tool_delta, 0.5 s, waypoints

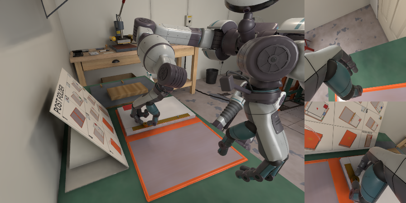R -49 407 571, 1 100 -3, -91 2 42, 7, tips 24 37 133, 26 75 136, 9 55 85. L 191 326 286, -32 90 30, -55 -43 71, 41, tips 22 -28 153, 30 -88 154, 6 -89 154. Base. Camera 434, -2 46 89, 100 5 0

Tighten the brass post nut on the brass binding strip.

R500495502498500624493t501509497i503488495m500500497 L500500499500500500500t500500500i500500500m500500500 B500500500
